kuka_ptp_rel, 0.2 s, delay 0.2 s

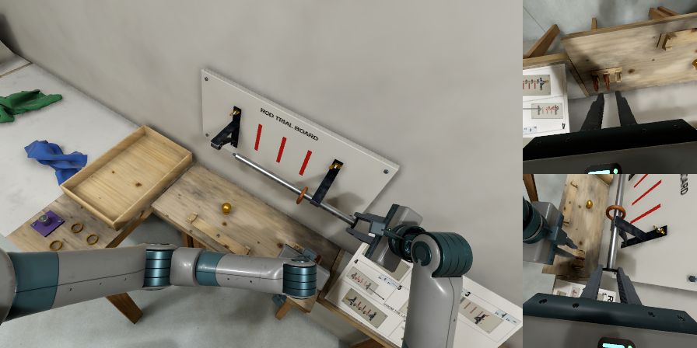R joints 45 28 -21 105 57 -94 118, 706 -188 319, 43 45 -78, 87 4 50, 33. L joints 38 -8 -59 87 -4 -96 61, 645 -126 129, 59 4 -81, -6 100 1, 27. Torso joints 909. Base. Camera 231 -115 951, 56 25 -79, 56 -82 14

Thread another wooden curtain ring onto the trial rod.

R: GRIP(23.2)
L: PTP_REL {A1 0.06, A2 -0.09, A3 0.09, A4 -0.55, A5 -0.01, A6 0.45, A7 -0.06}
